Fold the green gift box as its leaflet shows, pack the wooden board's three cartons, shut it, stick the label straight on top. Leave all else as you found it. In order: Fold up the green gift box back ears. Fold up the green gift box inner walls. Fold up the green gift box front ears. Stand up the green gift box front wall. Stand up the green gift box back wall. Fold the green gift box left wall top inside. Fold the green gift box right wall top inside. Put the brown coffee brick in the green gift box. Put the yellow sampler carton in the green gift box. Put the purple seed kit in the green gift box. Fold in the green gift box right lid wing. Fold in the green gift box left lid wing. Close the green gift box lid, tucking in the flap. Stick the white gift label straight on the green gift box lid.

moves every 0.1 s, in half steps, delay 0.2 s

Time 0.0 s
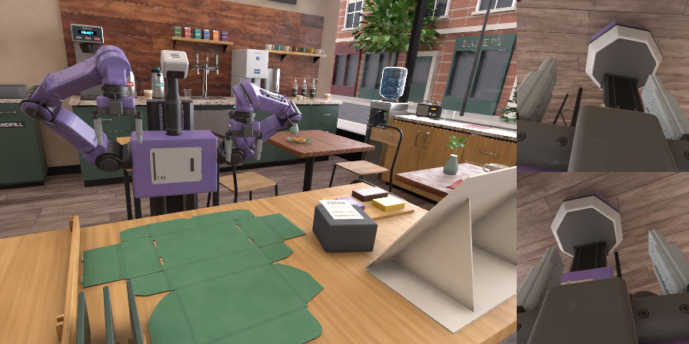C519 R400557469500600500406500467094e328535497 L488575503500600500406500467094e531543571

hold
R500496500 L500496500
R500488500e500488500 L500488500e500488500
R500476500e500474500 L500474500e500474500
R500462500e498460498 L500462500e500460500
R500450500e500452500 L500450500e500452500
R500438500e503444504 L500440500e496446499
R500438500e505444507 L500438500e496444499
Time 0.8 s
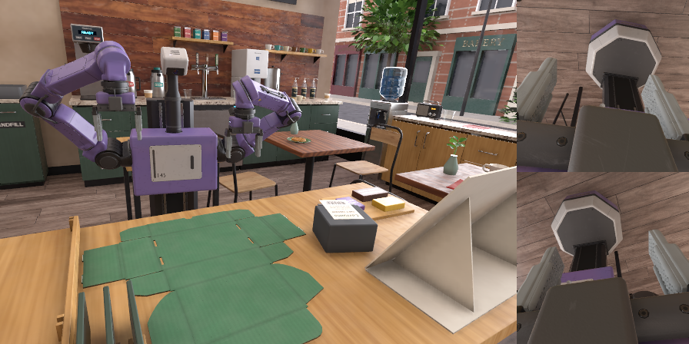C519 R400553468500600500406500467094e328531497 L488571503500600500406500467094e531539571

R500442502e503446504 L500442502e498446500
R500448502e500450500 L500448502e500450500
R500452500e498452498 L500452500e502452500
R500454500e498452498 L500454500e500450500
R500452500e500450500 L500452500e500450500
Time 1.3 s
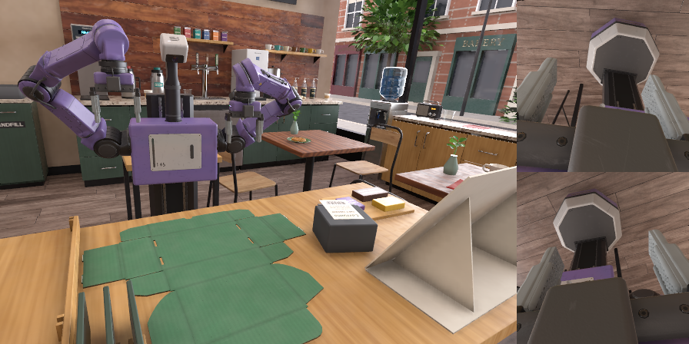C519 R400540469500600500406500467094e328519498 L488558503500600500406500467094e530527571

R500450500e500450502 L500448500e500450500
R500450500e500450500 L500452500e500452500
R500452500e498452500 L500452500e500452500
R500450500e500450500 L500452500e500450500
R500450500e500450500 L500448500e500450500
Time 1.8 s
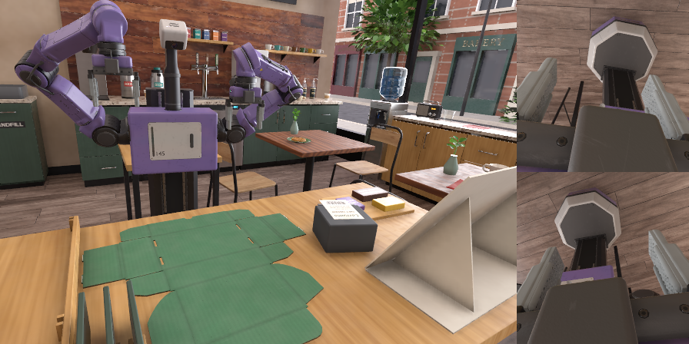C519 R400529469500600500406500467094e328508498 L488547503500600500406500467094e530516571

R500450500e500450500 L498450500e500450500
R500452500e498452500 L500452500e500452500
R500452500e498452500 L500452500e500452500
R500456500e496454497 L500456500e502454500
R500466500e495460493 L500466500e504458501
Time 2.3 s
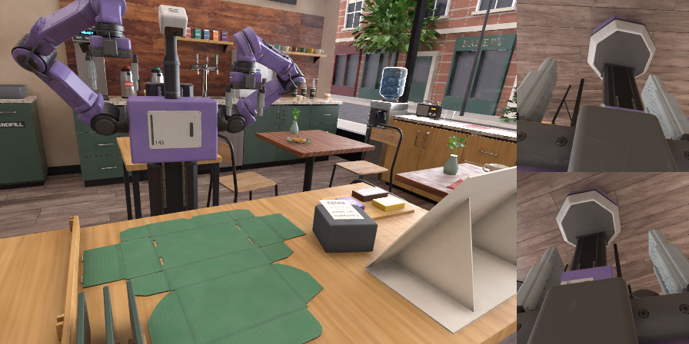C519 R400518469500600500406500467094e328497498 L488536503500600500406500467094e530505571

R500480500e495476495 L500482502e504474501
L500492500
hold
hold
hold
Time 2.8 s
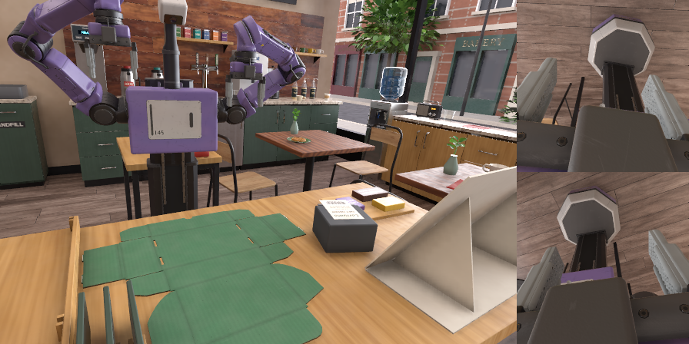C519 R400512468500600500406500467094e328489497 L488530503500600500406500467094e531498571

hold
B504500501
B515500504
B530500509
R503504490 B544501513
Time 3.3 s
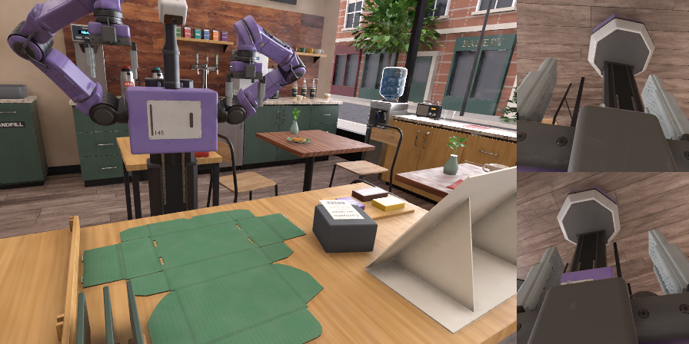C519 R400511468500600500406500467094e328489496 L488529502500600500406500467094e531498571

B554501516
B560501517
B562501517
B560501517
B553501515
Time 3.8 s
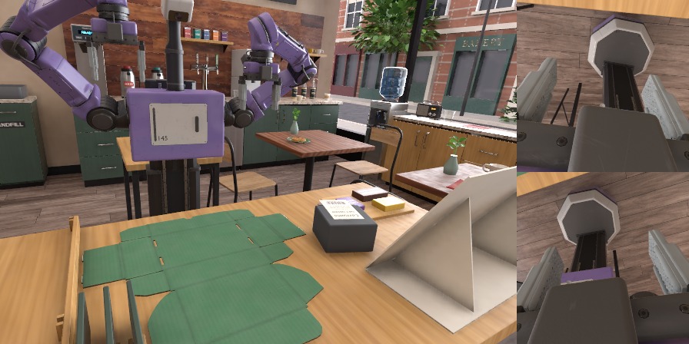C519 R415512443500600500407500462094e339489472 L501530482500600500407500462094e539498555

B543501512
B529500508
B514500503
hold
hold
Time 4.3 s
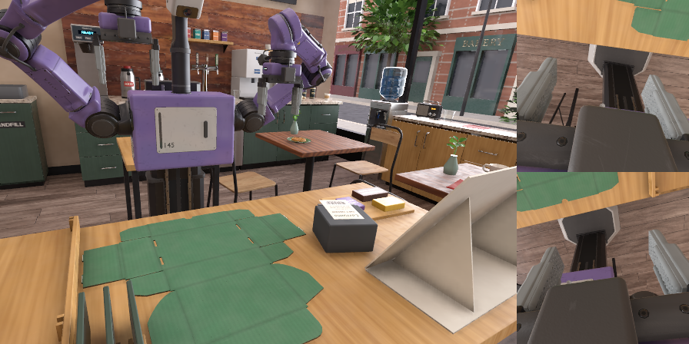C519 R429512422500600501409500458094e353489445 L514530464500600501409500458094e548497538

hold
hold
hold
hold
hold
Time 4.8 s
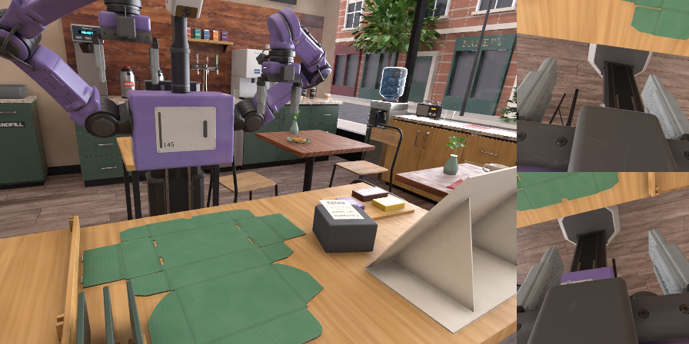C519 R428512423500600500409500458094e354489444 L513529466500600500409500458094e549497538

hold
hold
hold
hold
L500500498
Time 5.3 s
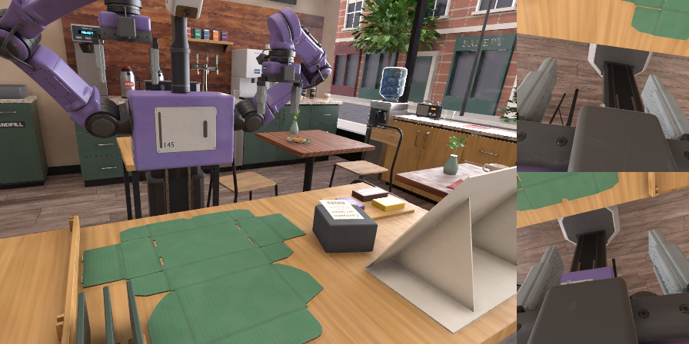C519 R428512423500600500409500458094e354489444 L513529466500600500409500458094e549497538

L501502494498498498500
L506508485497494494500
L510512473493488489500
L513518463490484485500
L517520452486480482500
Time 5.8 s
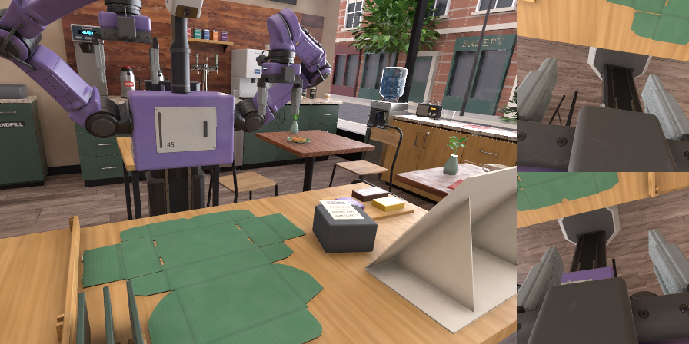C519 R428512423500600500409500458094e354489444 L514530464502600499410502456094e548497537

L518526442483478479500
L522528430477476477500
L521530422471474476500e486488468
L518530412467474475500e483486463
L513530405461474477500e480486457
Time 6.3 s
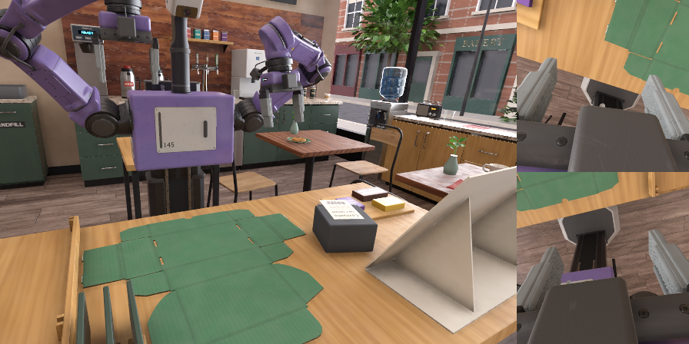C519 R428512423500600500409500458094e354489444 L518536452518598488419508441094e547496532

L504530396457478478500e478492451
L495532390450482481500e477494448
L481534384447486487500e475496444
L466532380443492492500e475498442
L448530378439500502500e475502442
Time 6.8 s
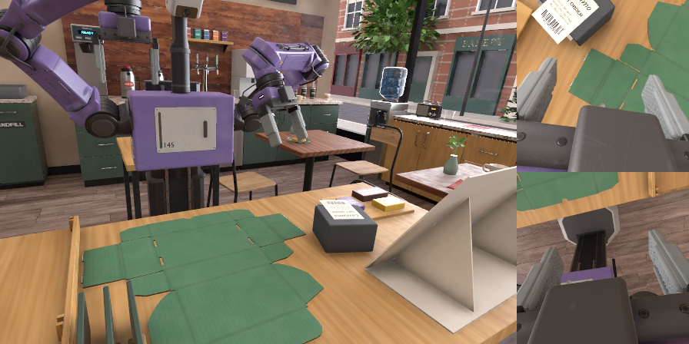C519 R428512423500600500409500458094e354489444 L519543429538585464432500426094e542493522

L434524378436510514500e481508449
L421512380434520527500e489514458
L416494388436528538500e500518472
L414478404442536545500e508520483
L413468424449544550500e515522492
